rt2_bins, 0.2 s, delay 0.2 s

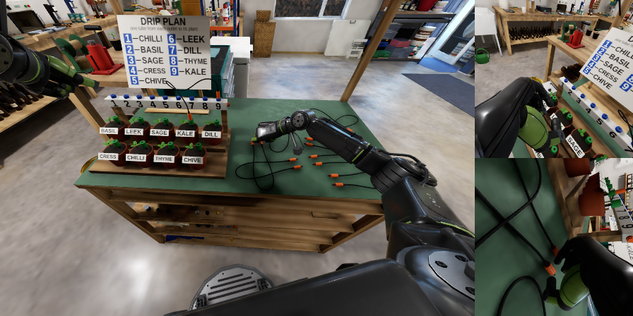R 602 -238 10, 52 -8 -85, 15 99 0, 13, tips 17 27 106, 17 67 108, 7 44 74, -10 40 66, -21 39 60. L 563 254 324, 58 -40 -71, -57 -82 0, 11, tips 17 -29 106, 17 -66 108, 7 -43 74, -10 -41 66, -21 -39 59. Base. Camera 100 -17 493, 65 -14 -74, -21 -98 0

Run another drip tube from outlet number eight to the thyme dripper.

0 127 125 126 128 128 128 220 128 128 128 128 128 128 128 128 128 128 128 128 128 128 128 128 128 128 128 128 128 225 128 128 128 128 128 128 128 128 128 128 128 128 128 128 128 128 128 128
